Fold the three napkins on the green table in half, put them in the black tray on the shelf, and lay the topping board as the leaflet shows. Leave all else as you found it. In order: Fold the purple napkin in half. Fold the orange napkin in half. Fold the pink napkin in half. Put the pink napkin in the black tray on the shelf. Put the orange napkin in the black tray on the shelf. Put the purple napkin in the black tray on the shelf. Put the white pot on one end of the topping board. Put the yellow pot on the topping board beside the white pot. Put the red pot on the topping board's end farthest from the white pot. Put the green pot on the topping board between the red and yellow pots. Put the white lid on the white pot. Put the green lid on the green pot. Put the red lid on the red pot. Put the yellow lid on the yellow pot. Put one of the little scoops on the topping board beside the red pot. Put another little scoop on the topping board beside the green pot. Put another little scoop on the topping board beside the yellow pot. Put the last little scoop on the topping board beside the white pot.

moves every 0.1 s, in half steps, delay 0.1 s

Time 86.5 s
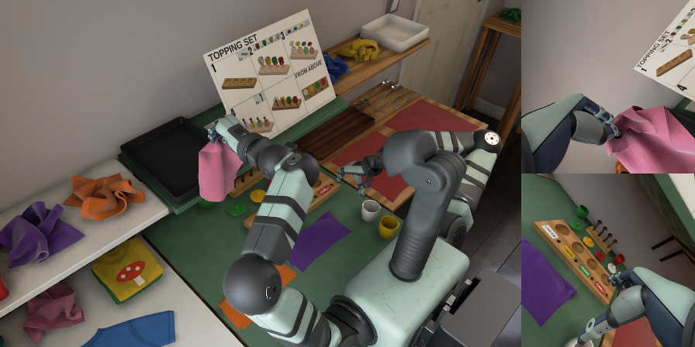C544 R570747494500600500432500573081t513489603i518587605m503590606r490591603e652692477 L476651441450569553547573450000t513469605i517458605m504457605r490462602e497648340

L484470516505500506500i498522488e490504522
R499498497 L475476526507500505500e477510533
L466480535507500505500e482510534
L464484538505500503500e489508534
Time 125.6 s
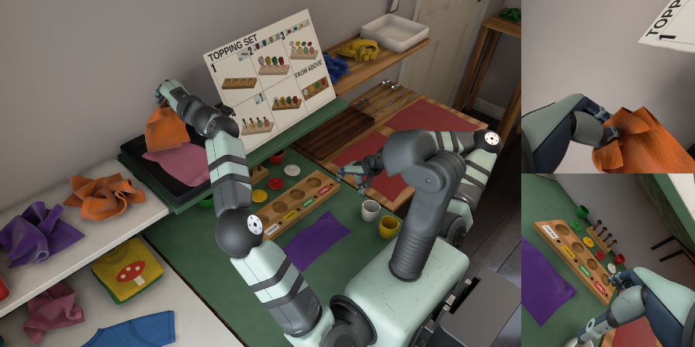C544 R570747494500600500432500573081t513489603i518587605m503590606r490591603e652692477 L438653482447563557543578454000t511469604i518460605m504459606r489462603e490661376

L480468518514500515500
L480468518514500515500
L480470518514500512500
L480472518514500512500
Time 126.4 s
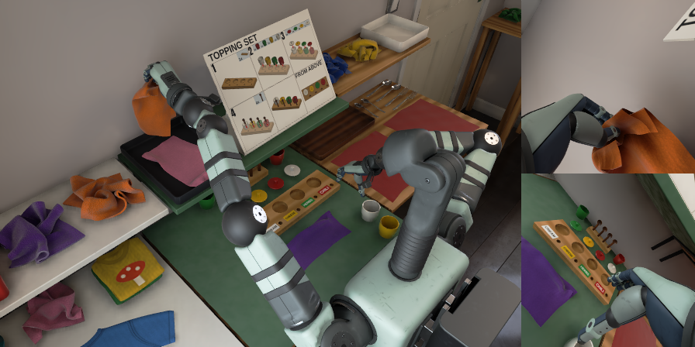C544 R570747494500600500432500573081t513489603i518587605m503590606r490591603e652692477 L432643489439546565531589467000t511469604i518460605m504459606r489462603e492666386

hold
hold
hold
hold
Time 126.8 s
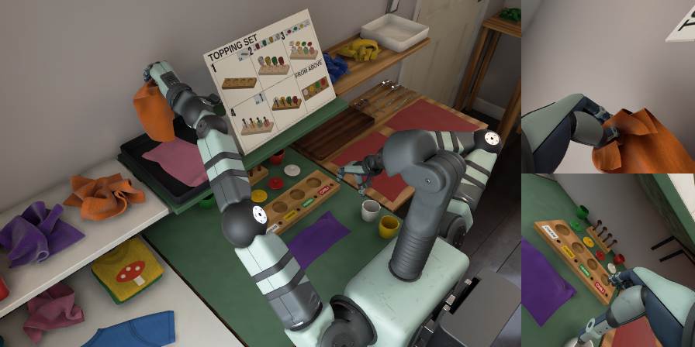C544 R570747494500600500432500573081t513489603i518587605m503590606r490591603e652692477 L431642489439545565531589467000t511469604i518460605m504459606r489462603e492666386

hold
hold
L489506509505500503500
L477512523507500507500
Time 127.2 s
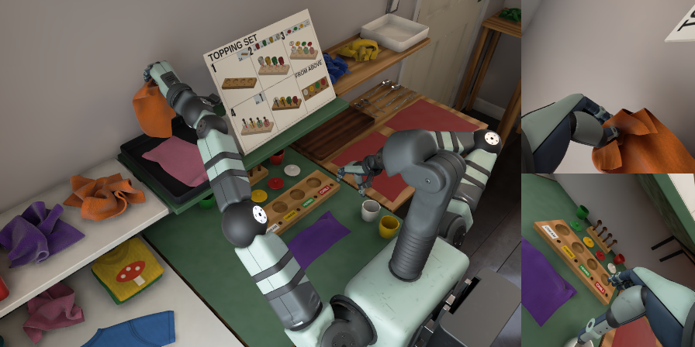C544 R570747494500600500432500573081t513489603i518587605m503590606r490591603e652692477 L431642489439545565531589467000t511469604i518460605m504459606r489462603e492666386

L473518528505500506500
L480516522504500505500
L488514514505500503500
L495514504e508534527
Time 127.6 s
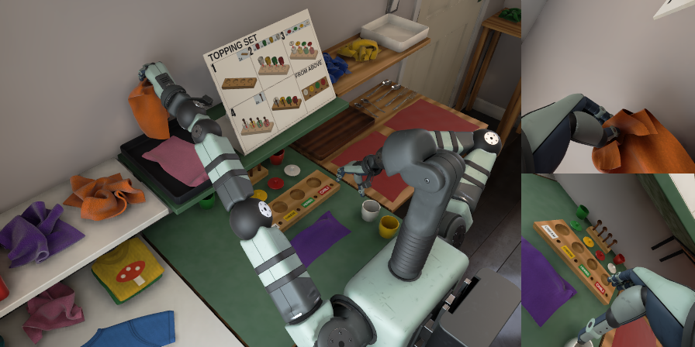C544 R570747495500600500432500573081t513489603i518587605m503590606r490591603e652692477 L426646496437540567527592470000t511469604i518460605m504459606r489462603e494675397

L498516496e482504490
L500520490498500499500
R501498496500500500500 L502524487497500498500
L506524487496500495500
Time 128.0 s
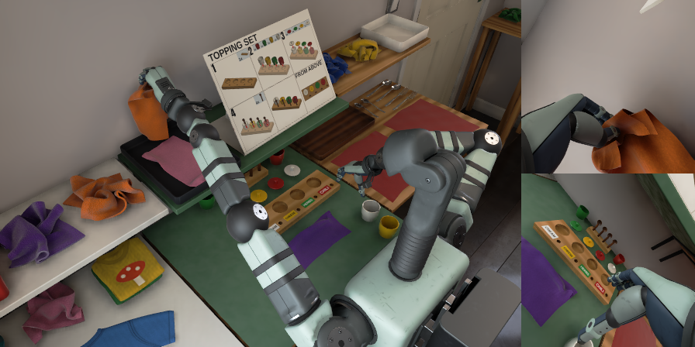C544 R570747494500600500432500573081t513489603i518587605m503590606r490591603e652691477 L425650496437540567527592470000t511469604i518460605m504459606r489462603e492677397

R501498498 L510524490495500494500
L511522488495500494500
L507522486495500494500
L509520484493500493500
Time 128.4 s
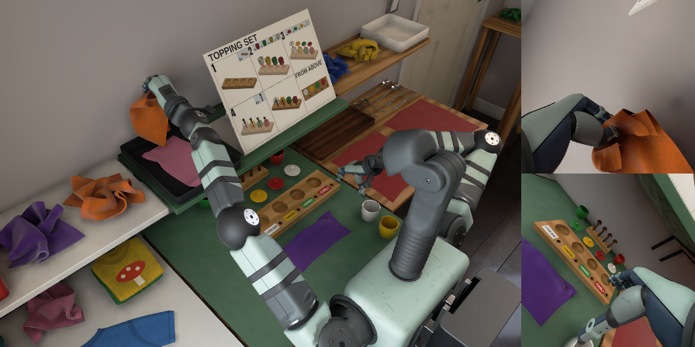C544 R570747494500600500432500573081t513489603i518587605m503590606r490591603e652692477 L427655495439545565531589467000t511469604i518460605m504459606r489462603e488674390

L510520482493500493500
L512520482491500492500
L515520481491500492500
L515516481491500492500
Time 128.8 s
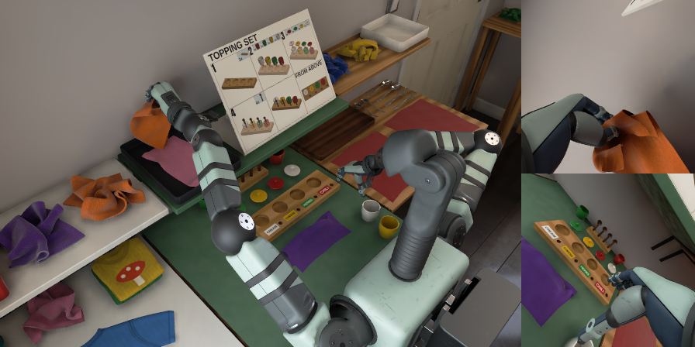C544 R570747494500600500432500573081t513489603i518587605m503590606r490591603e652692477 L429660492442552562536585462000t511469604i518460605m504459606r489462603e486671385

L514516480491500492500
L515516479491500492500
L518516478491500492500
L519516476491500492500
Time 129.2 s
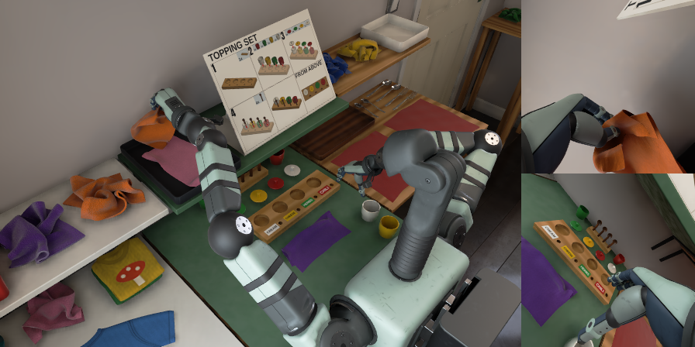C544 R570747494500600500432500573081t513489603i518587605m503590606r490591603e652692477 L433664488445559559541580457000t511469604i518460605m504459606r489462603e485669381

L517514475490500490500
L520512475490500490500
L520514475490500490500
L520514475490500490500
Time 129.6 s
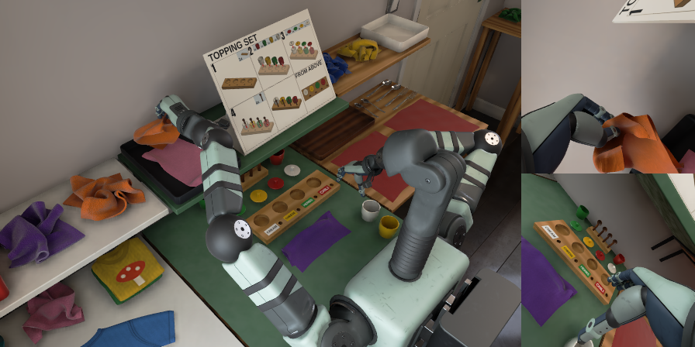C544 R570747494500600500432500573081t513489603i518587605m503590606r490591603e652692477 L437667484449567554546574451000t511469604i518460605m504459606r489462603e484666377

L519516476490500490500
L517516475490500490500
L517518475490500490500
L517518475490500490500
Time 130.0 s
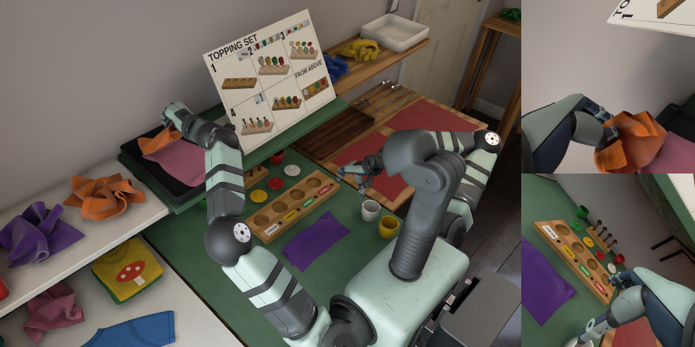C544 R570747494500600500432500573081t513489603i518587605m503590606r490591603e652692477 L441671479454574549551567445000t511469604i518460605m504459606r489462603e484664374

L519520476490500490500
L519520476489500488500
L516520477489500488500
L516520477488500489500
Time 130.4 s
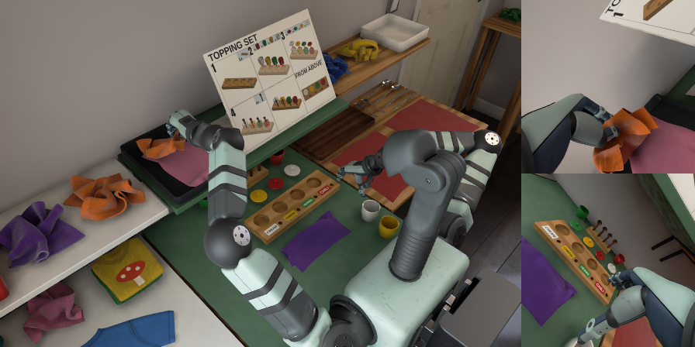C544 R570747494500600500432500573081t513489603i518587605m503590606r490591603e652692477 L445676474460581543556558441000t511469604i518460605m504459606r489462603e484663372

L516522477488500489500
L518522478488500489500
L516520480490500490500
L515518481490500490500
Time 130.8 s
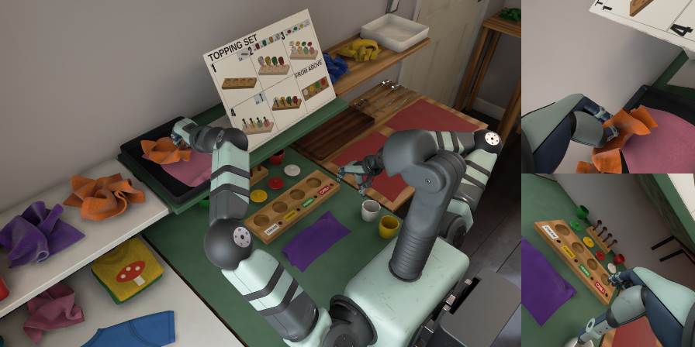C544 R570747494500600500432500573081t513489603i518587605m503590606r490591603e652692477 L449681470467587535560548436000t511469604i518460605m504459606r489462603e485662371

L514518480490500490500
L514518483490500490500
L511518484490500490500
L511518484490500490500
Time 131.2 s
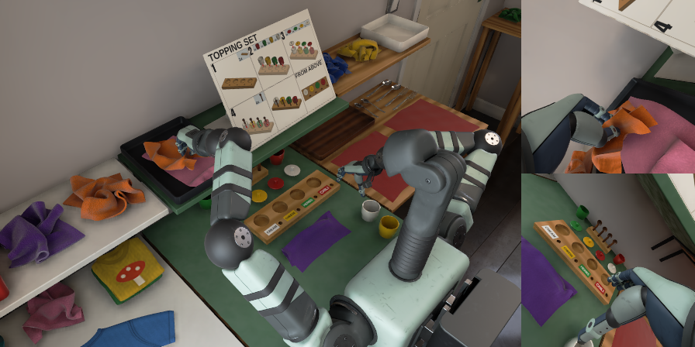C544 R570747494500600500432500573081t513489603i518587605m503590606r490591603e652692477 L452686467473592528563539433000t511469604i518460605m504459606r489462603e485661370

L511518484491500492500
L511518484491500492500
L511518484491500492500
L510518485491500492500
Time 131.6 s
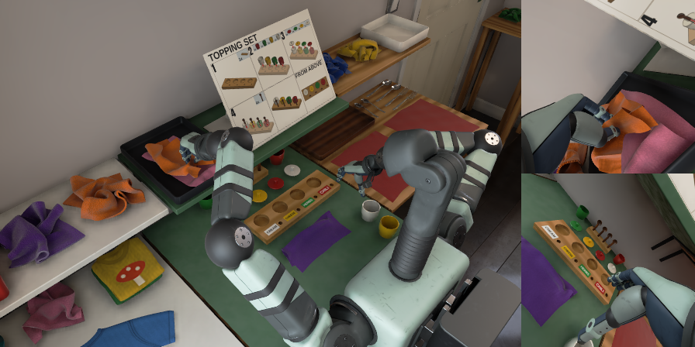C544 R570747494500600500432500573081t513489603i518587605m503590606r490591603e652692477 L455690464479595522565530430000t511468604i518460605m504459606r489462603e485661370

L511516488491500492500
L509516487491500492500
L509516487491500492500
L506516487491500492500
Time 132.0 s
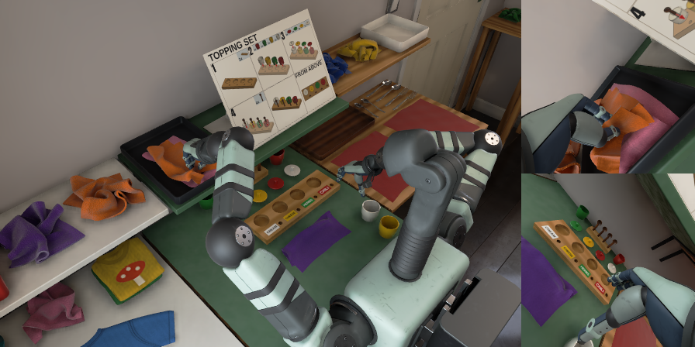C544 R570747494500600500432500573081t513489603i518587605m503590606r490591603e652692477 L457694462485598516566522428000t511468604i518460605m504459606r489462603e486661371

L504510491
hold
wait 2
L499498497t506469483i497520489m501511493r500499500
L497500501498500499500t504479492i498511495m500505496r500497500
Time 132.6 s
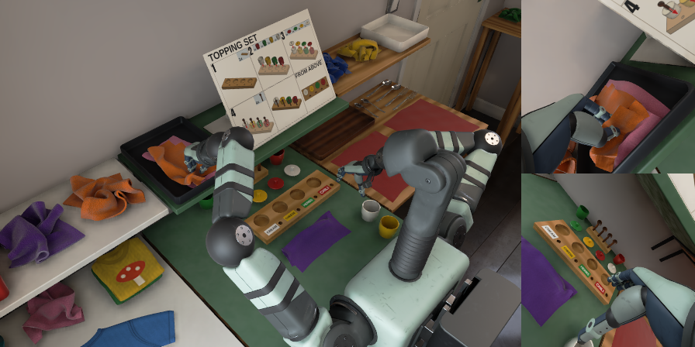C544 R570747494500600500432500573081t513489603i518587605m503590606r490591603e652692477 L458696461488598513567517428000t511468604i518460605m504459606r489462603e486662371

Lt502496499i499497500m500495499r500491500
L497502501498500499500t502498500i499496500m501496499r500493500
L496500499498500499500t502502501i498492500m501494500r500493500
L496500499499500497500t502502501i498495500r500497500
